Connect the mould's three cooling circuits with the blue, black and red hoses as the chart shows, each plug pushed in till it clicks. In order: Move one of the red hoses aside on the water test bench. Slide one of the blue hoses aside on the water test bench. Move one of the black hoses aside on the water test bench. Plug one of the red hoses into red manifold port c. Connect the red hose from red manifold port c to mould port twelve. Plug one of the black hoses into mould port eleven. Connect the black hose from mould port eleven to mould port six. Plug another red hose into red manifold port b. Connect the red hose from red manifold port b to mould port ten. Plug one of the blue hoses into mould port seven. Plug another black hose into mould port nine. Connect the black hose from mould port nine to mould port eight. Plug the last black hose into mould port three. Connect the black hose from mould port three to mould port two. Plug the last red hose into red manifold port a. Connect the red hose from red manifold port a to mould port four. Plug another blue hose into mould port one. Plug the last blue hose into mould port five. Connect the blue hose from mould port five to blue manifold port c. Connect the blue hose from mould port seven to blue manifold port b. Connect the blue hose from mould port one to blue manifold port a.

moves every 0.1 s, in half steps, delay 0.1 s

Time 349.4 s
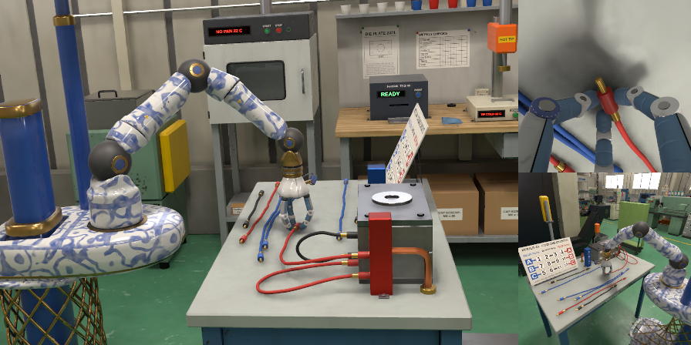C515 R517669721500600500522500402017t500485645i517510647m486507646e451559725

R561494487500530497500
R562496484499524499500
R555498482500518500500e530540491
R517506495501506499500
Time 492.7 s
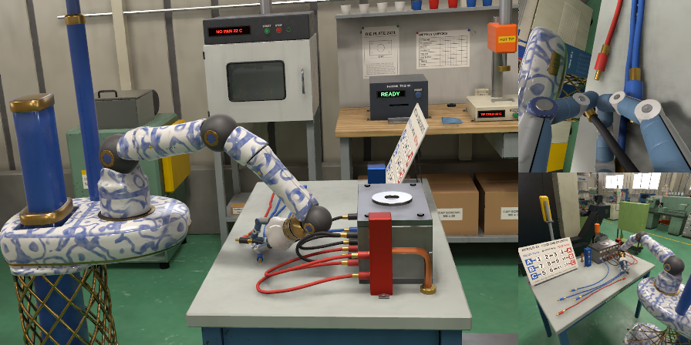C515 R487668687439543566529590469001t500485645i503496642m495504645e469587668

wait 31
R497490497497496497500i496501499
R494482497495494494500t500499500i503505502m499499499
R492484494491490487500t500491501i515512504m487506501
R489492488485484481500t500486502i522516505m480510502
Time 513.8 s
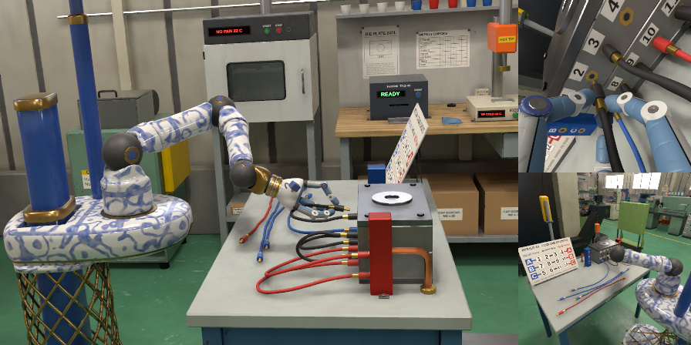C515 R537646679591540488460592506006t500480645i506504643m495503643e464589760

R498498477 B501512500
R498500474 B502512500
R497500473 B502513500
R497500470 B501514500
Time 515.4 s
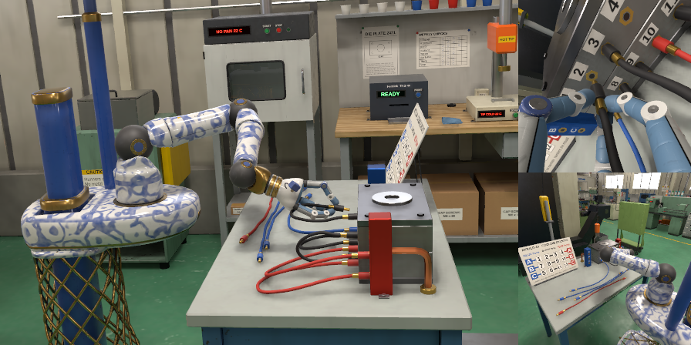C515 R537645679591540488460592505006t500480645i506504643m495503643e480593764

R496502466 B502517500
R496500469 B502516500
R497500470e507506472 B502515500
R496500469e507510475 B501515500
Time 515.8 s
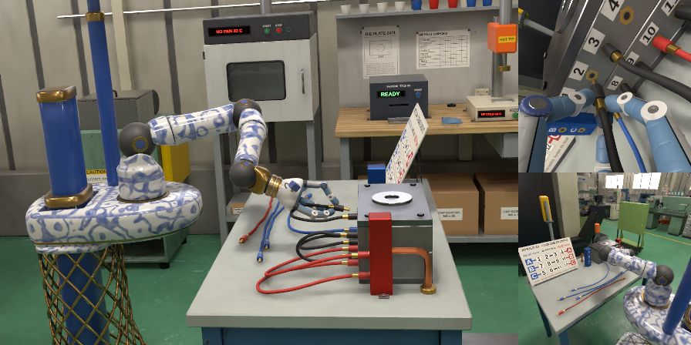C515 R537646679591540488460592506006t500480645i506504643m495503643e482594764

R496498472e507510475 B501515500
R497498473 B502514500
R497500473 B502513500
R497500473 B501512500
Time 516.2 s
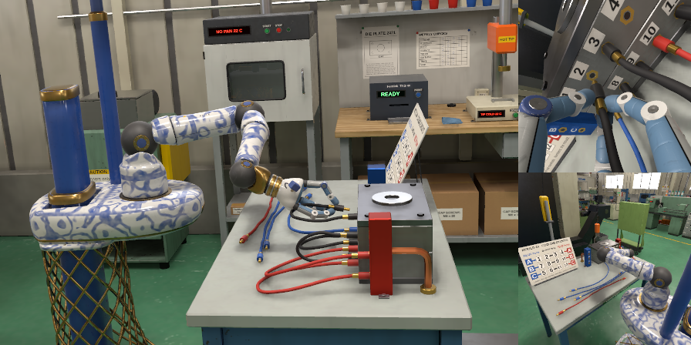C515 R537646679591540488460592506006t500480645i506504643m495503643e485595764

R495498477 B501512500
R495500477 B501511500
R499500482 B502510500
R498500483 B501509501
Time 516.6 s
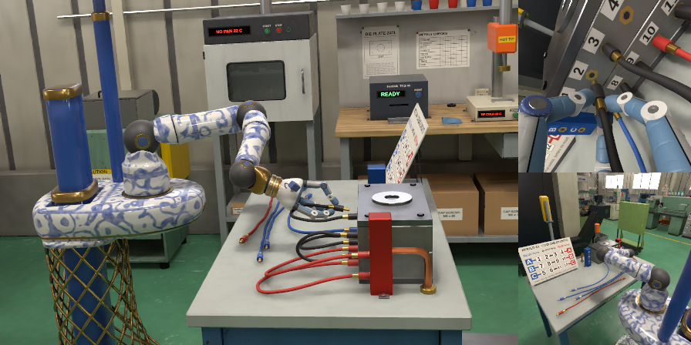C515 R537646679591540488460592505006t500480645i505504643m495503643e486595764

R498500483e502506487 B501508500
R498498486e502510487 B501507500
R499500487 B501506500
R499500490 B500505500
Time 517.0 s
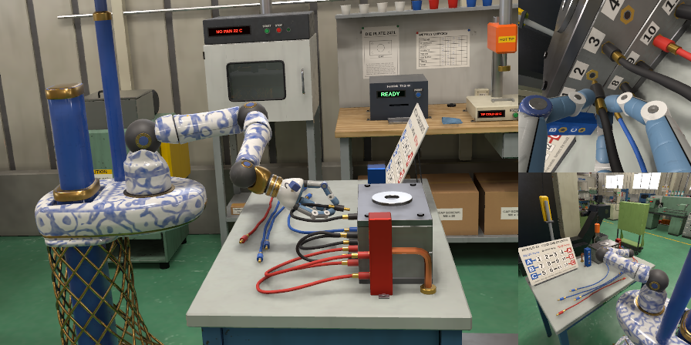C515 R538646680591540488460592505006t500480645i505504643m495503643e487597765

R499500493 B500503500
R499500496 B500502500
hold
R499498499
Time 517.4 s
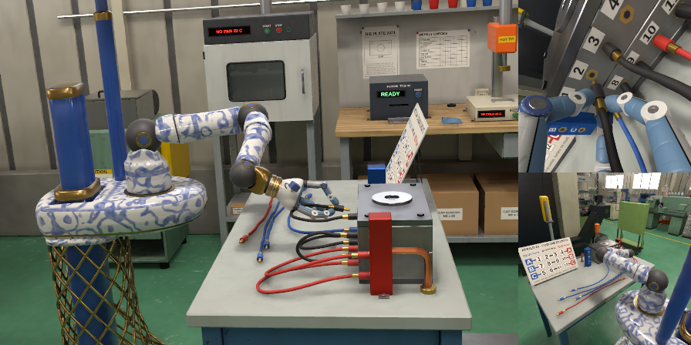C515 R537646680591540488460592505006t500480645i505504643m495503643e487597765

hold
hold
hold
R501502499500500497500
R503504500499500493500e499490490
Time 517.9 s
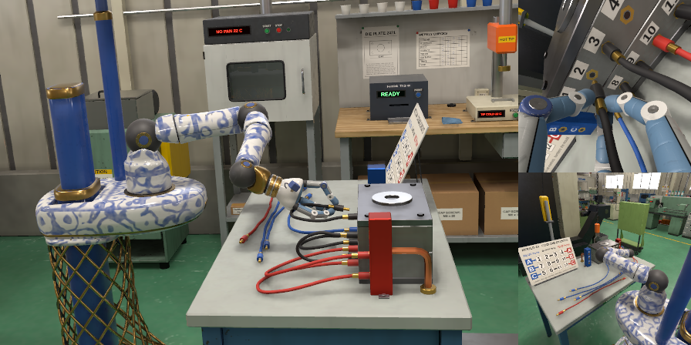C515 R537646679591540488461592505006t500480645i505504643m495503643e487597765

R504504499498500491500e499484490
R504506499499500490500e499488487
R507508499499500487500
R509508498498500486500e499496482
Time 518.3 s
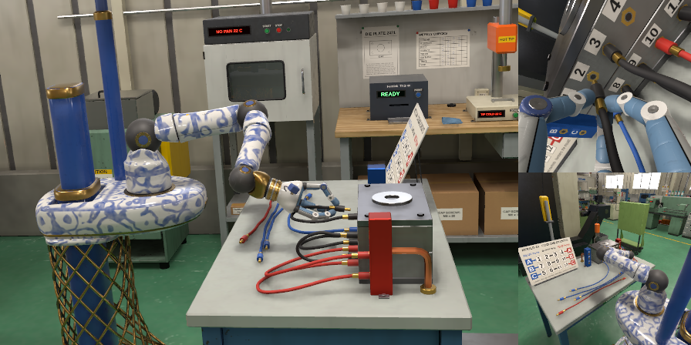C515 R538647679594533487468594505006t500480645i505504643m495503643e486595762

R507508499498500486500e499490482
R507506499499500490500e498488480
R504504499499500493500e497484479
R503502497500500494500e497484481
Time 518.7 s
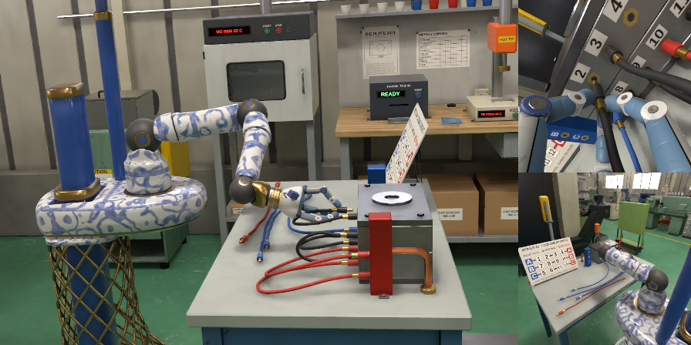C515 R540648679596524486476597503006t500480645i506504643m495503643e486592758

R506500497e497486481
R511500498e496486484
R513500499e496486487
R513500499e496484490
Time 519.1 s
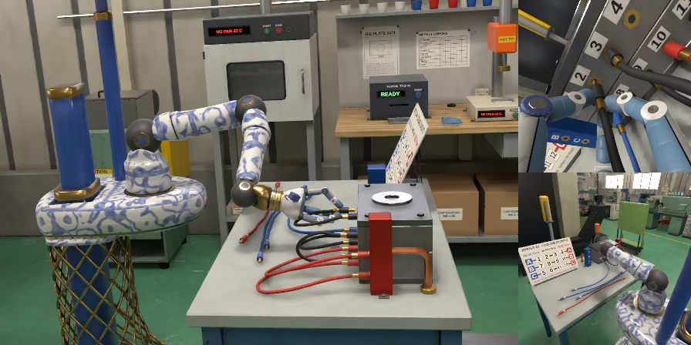C515 R542648679597522486478598504006t500480645i506504643m495503643e485589755

R511498498e496486487
R509500498e496488487
R507500499
hold
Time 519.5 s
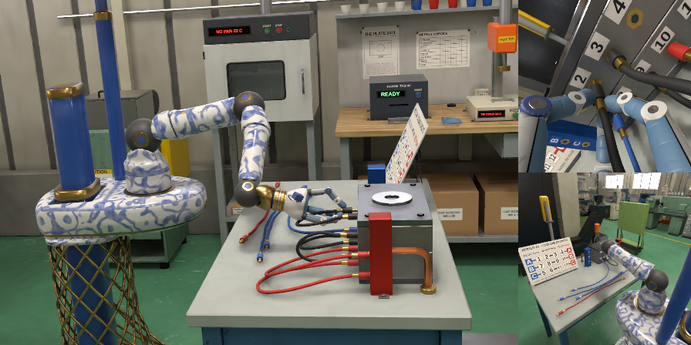C515 R543648678596522486478598504006t500480645i505504643m495503643e485586753

R507500499
hold
hold
R507498499e497494494
R510498499e496490490
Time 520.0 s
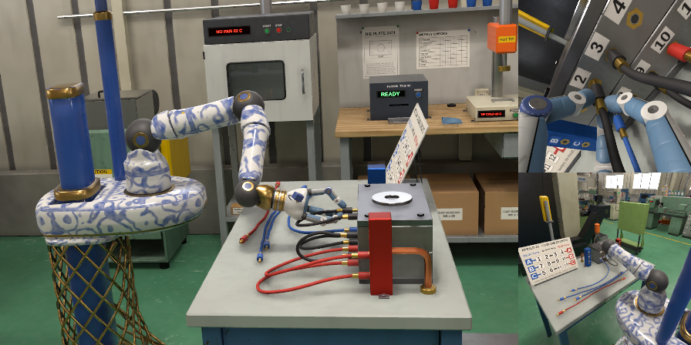C515 R543648679596522486478597504006t500480645i505504643m495504643e484585753

Re495486486
R511500500
R513502499e496490490
R514504498e495490483
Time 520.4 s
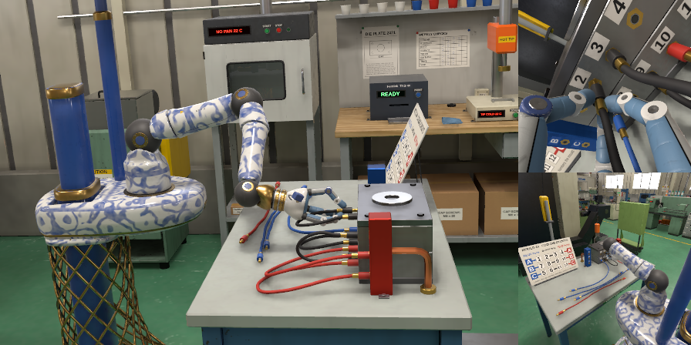C515 R543648679596522485478598504006t500480644i505504643m495504643e483582751

R514502495e494488481
R516498494e494488484
R519498497500498500500e495490486
R520500498e495490488
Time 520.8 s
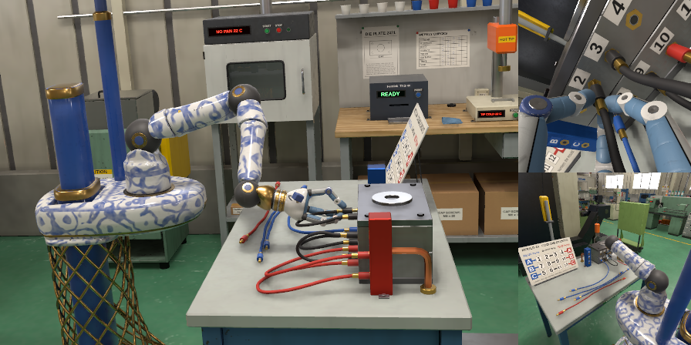C515 R543648678597522486478598504006t500480644i505505643m495504643e482580747

R523500498e495490488
R527500497e495492488
R531500496e498496491
R534500496
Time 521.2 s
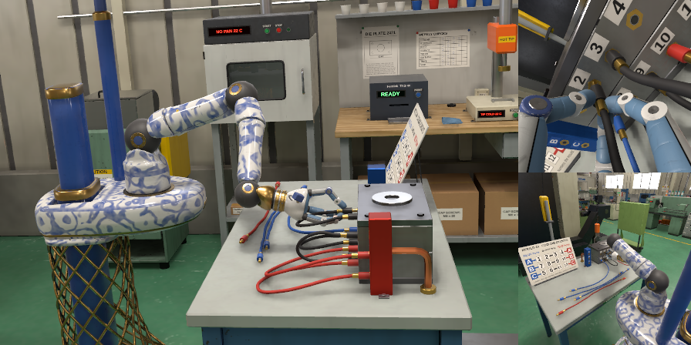C515 R543648678596522486478598503006t500481644i505505643m494505643e481577745

R537500496t500520490
R540500496m523485482
Ri478484481
hold
R540500496
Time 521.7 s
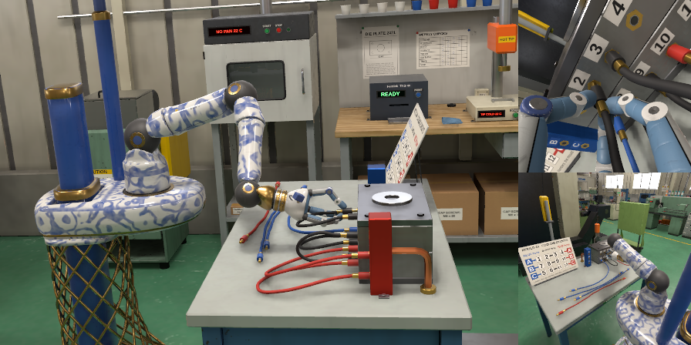C515 R544648678596522486478598504006t500482643i504506643m494505642e481577745

hold
R538500497
R533500497
R526500498
R518500499
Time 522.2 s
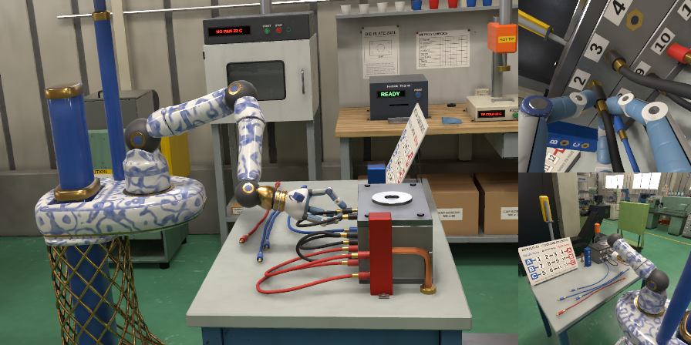C515 R543648678596522486478598504006t500482644i504506643m494505642e481577745

R511500500
hold
hold
R513500499
hold
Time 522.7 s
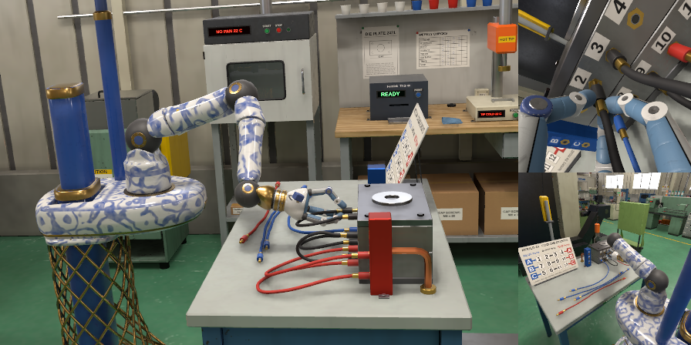C515 R543648678597522486478598504006t500481644i505505643m494504643e481577745

hold
R511498498
R511496498
R511500500
R513502502
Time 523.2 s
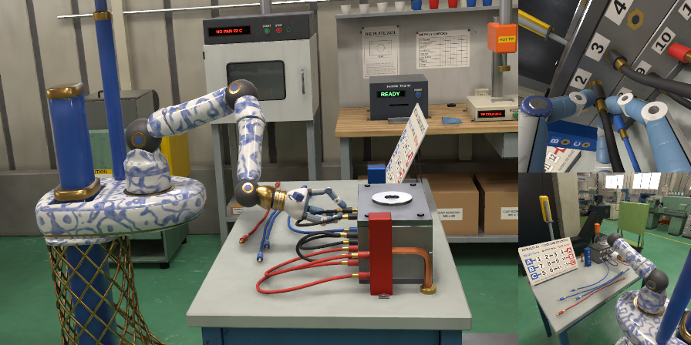C515 R543648678596522486478598504006t500481644i505505643m494504643e481576745

R513504499
R513506496
R512502495
R512498495
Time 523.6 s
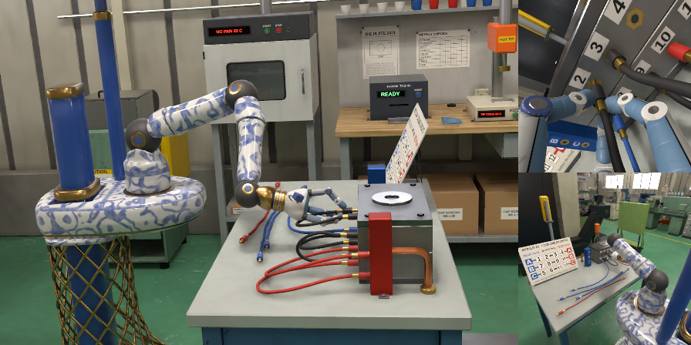C515 R543648678597522486479598503006t500481644i505505643m494504643e481577744

hold
R514500501
hold
hold
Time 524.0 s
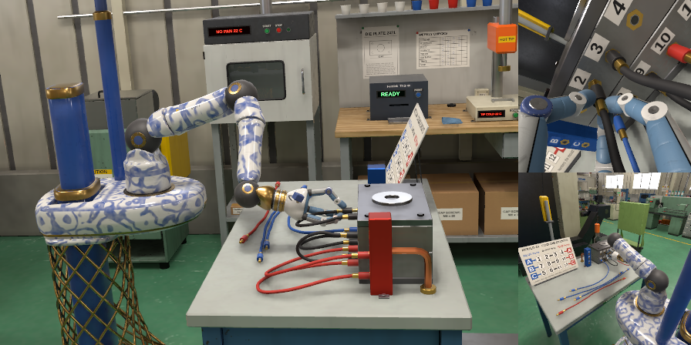C515 R543648678597522486478598503006t500481644i505505643m494504643e481576744

hold
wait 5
R503500500
R494500503e501504504
R486502502t500521489m523486481
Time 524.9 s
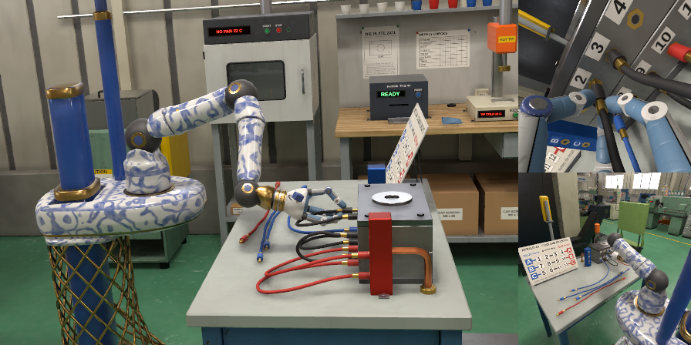C515 R543648679597522486479598503006t500480645i505505643m495504643e481576745

R479500503
R477498502
R479500501
R487500501
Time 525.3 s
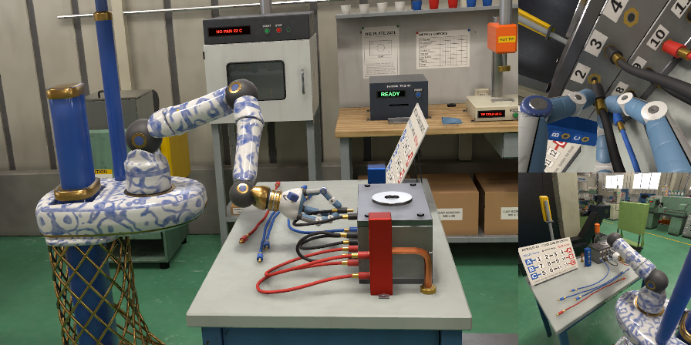C515 R539648679597522486478598503006t500480645i505505643m495504643e480576745

hold
hold
R507500499500498500500
R513500499
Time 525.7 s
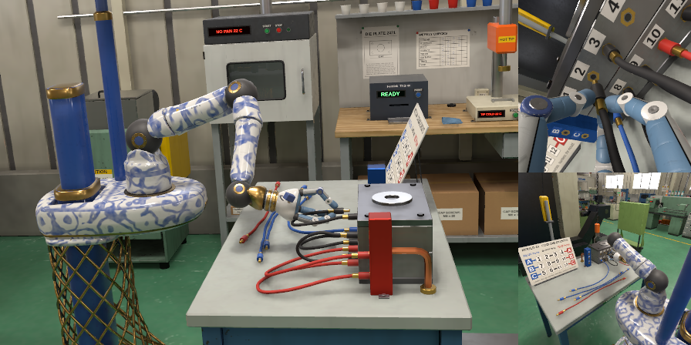C515 R538648679597522486478598503006t500480645i505505643m495504643e480576744

R514500498501498501500
R514500498501496501500
R511500498
R511500498
